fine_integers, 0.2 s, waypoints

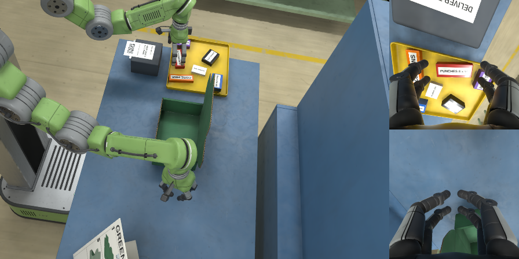R 602 -305 951, 9 0 -100, -94 33 -8, 12, tips 19 -14 146, 18 14 146, -18 15 146, -18 -14 146. L 514 322 881, -1 0 -100, -27 96 0, 100, tips 19 58 147, 18 -58 147, -18 -59 147, -18 59 147. Base. Camera 553 -748 2064, 6 52 -85, 98 11 13
60151,-30493,95125,-17812,25011,-752,1232,1870,-1407,14625,1842,1425,14644,-1842,1453,14616,-1842,-1417,14631,51425,32211,88086,4226,-31077,-54,10040,1871,5833,14697,1842,-5807,14709,-1842,-5870,14658,-1842,5870,14678,0,0,0

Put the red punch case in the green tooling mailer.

60186,-30478,95105,-17817,25016,-749,1271,1867,-1418,14626,1842,1467,14616,-1842,1488,14628,-1842,-1477,14637,51451,32239,85394,4241,-31107,-47,10115,1871,5864,14693,1842,-5861,14702,-1842,-5931,14651,-1842,5935,14670,-4,-5,-2
